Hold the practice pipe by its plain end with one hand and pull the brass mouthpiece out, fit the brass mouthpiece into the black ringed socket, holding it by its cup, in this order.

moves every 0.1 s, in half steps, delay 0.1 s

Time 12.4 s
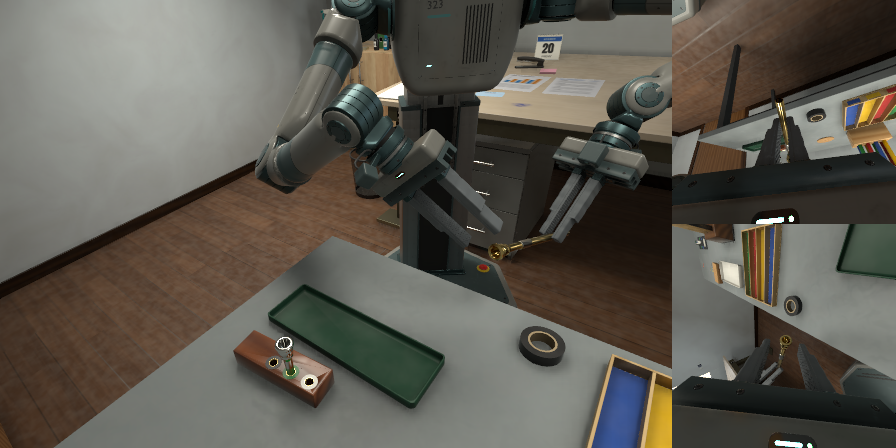C532 R548595374569569478446569548052e462592451 L585612392443573462554499416012e699528433

R514516498500500498500
R520522496
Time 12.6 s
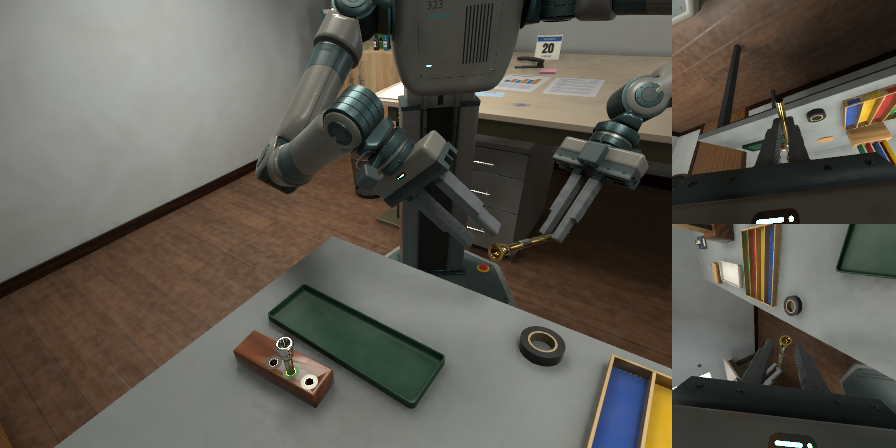C532 R549596374569569478446569548042e462592451 L585612392443573462554498416012e699528433

R524530493
R528530493500502498500
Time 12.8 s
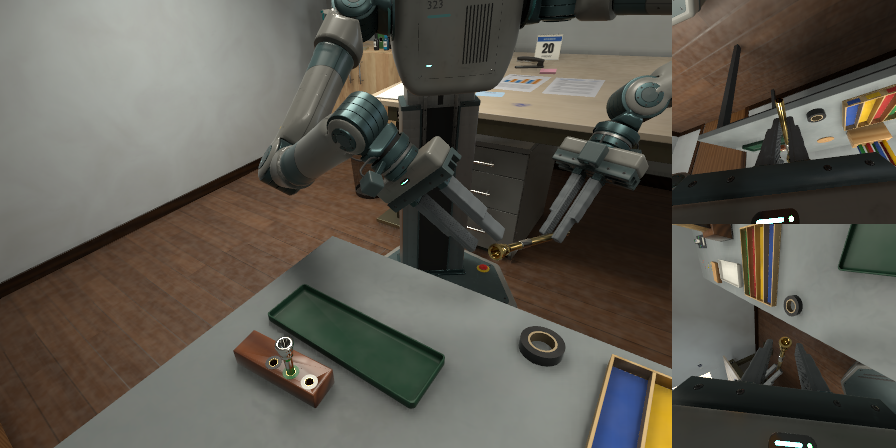C532 R550598374570568478447570548042e463593451 L585612392443573462554498416012e699528433

R526528493
R522524496
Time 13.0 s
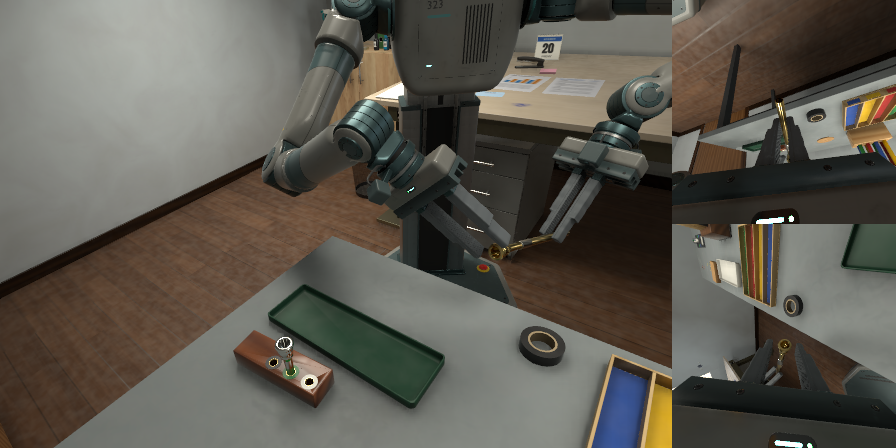C532 R553601373570568478447570548042e465594451 L585612392443573462554499416012e699528433

R514516498
R510510500
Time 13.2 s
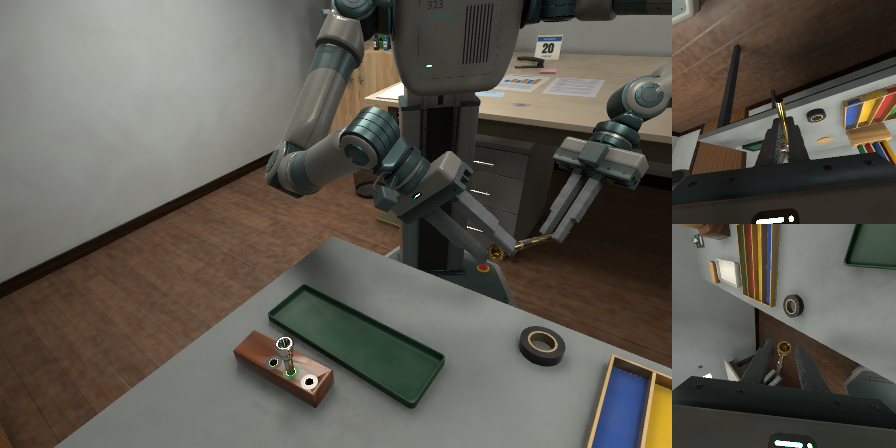C532 R555603372570568478448570549042e467595451 L585612392443573462554499416012e699528433

hold
hold
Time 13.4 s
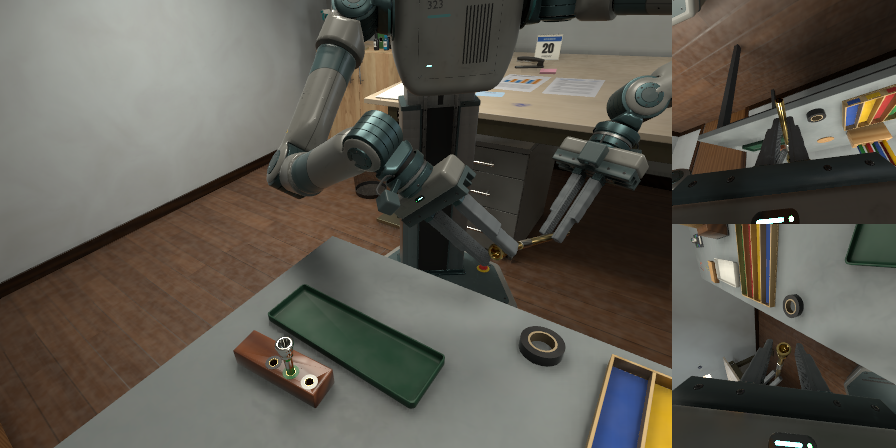C532 R555604372570568478448570549042e467596452 L585612392443573462554499416012e699528433

hold
R500498502500500500460
R500498502500500500460
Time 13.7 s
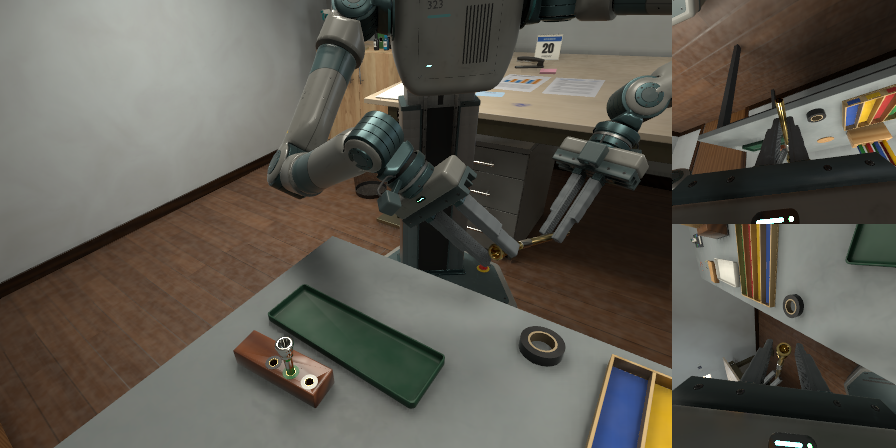C532 R556604372570568478448570549042e468596451 L585612392443573462554499416012e699528433

R498498502500500500473
hold
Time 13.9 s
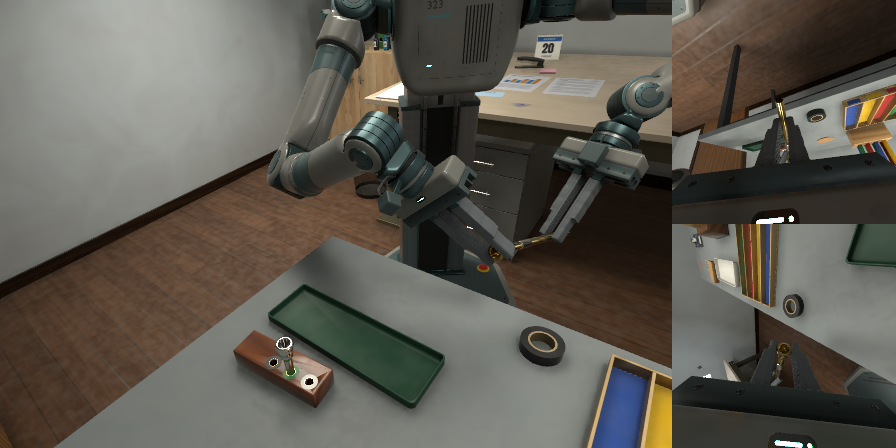C532 R556604372570568478448570549026e468596451 L585612392443573462554499416012e699528433

R498496500
R496496500
R492494496 L502498504
R486494494 L504498506
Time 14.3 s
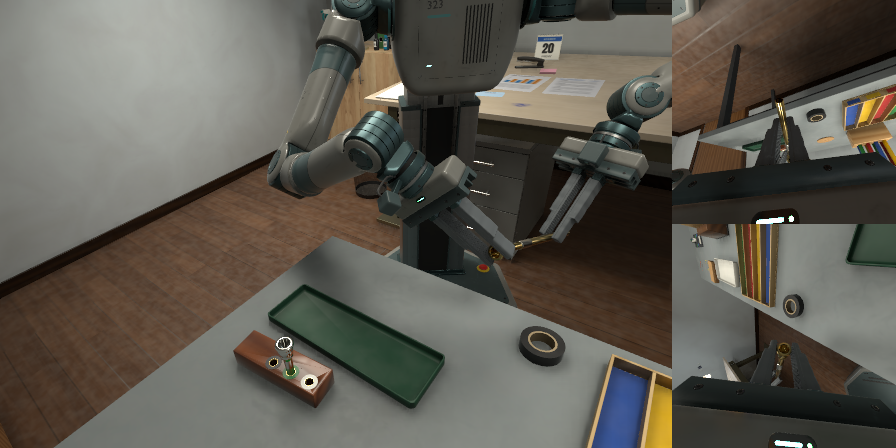C532 R556604372570568478447570549026e468596451 L585612392443573462554499416012e699528433

R478492488 L508500508
R470490485 L510502510
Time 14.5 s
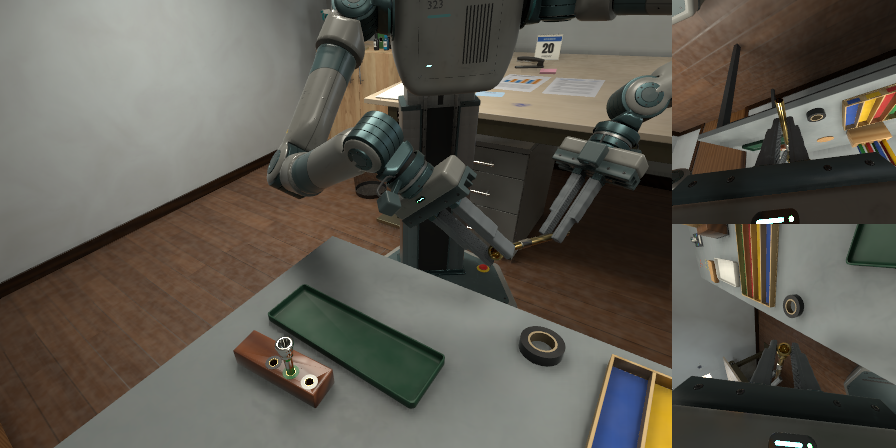C532 R555604372570568478447570549026e468596451 L585612392443573462554498416012e699528434

R464486481 L514504512
R464486481 L512502512
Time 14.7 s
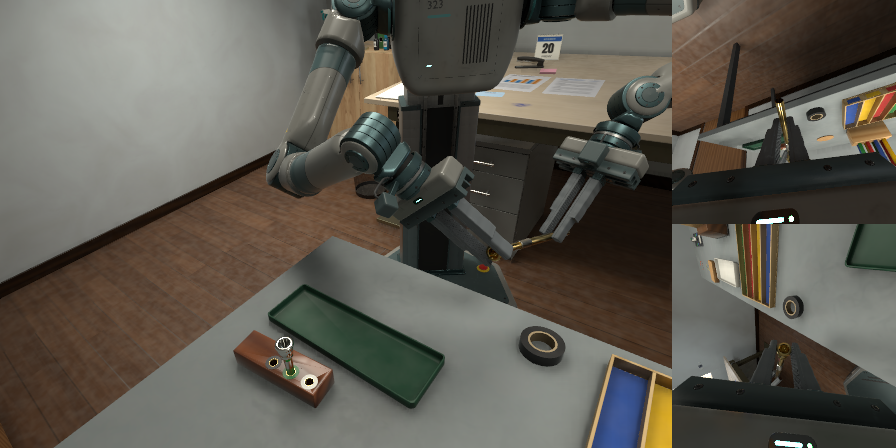C532 R554604371570568479448570549026e467595451 L585612392442572462554498416012e700529434

R470488485 L508500508
R474490487 L506500506
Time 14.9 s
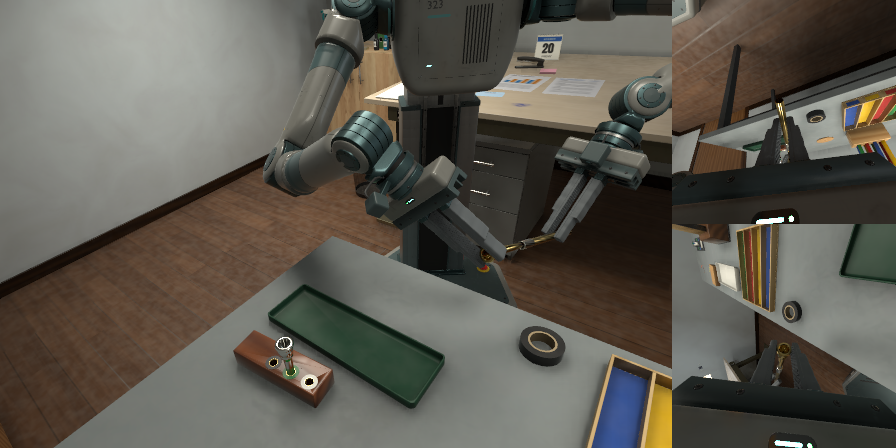C532 R551603369570568478447570549026e466594450 L587613393443573462554498416012e701529435

R480490488 Le506512506
R486492492 L504500504
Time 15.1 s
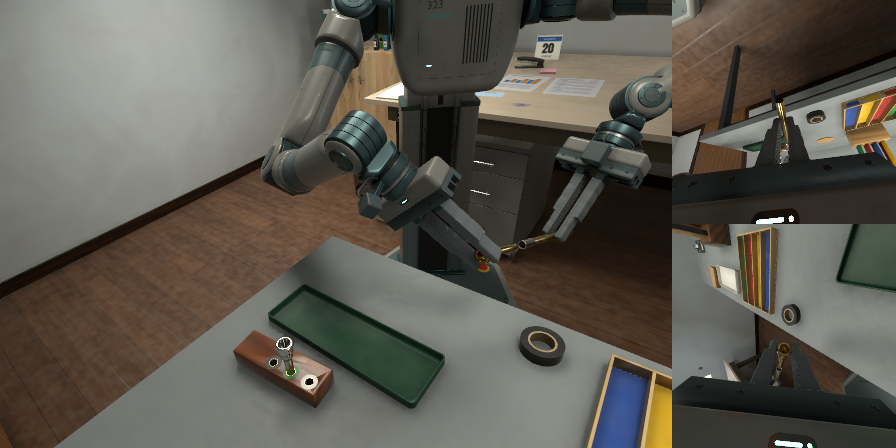C532 R548602367570568478447570549026e465593450 L587613394443573462554498416012e701529435

R492494496 L502498504e504518506
hold
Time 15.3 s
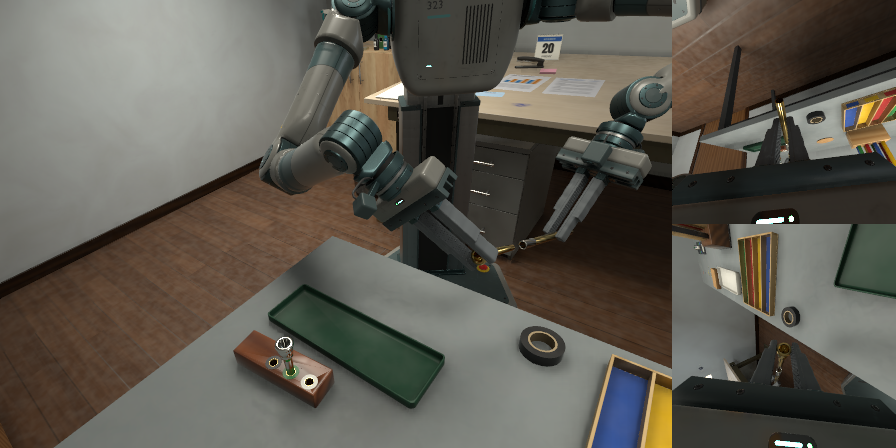C532 R547602366570568478447570549026e464592450 L587613394443573462554499416012e702530436

hold
hold
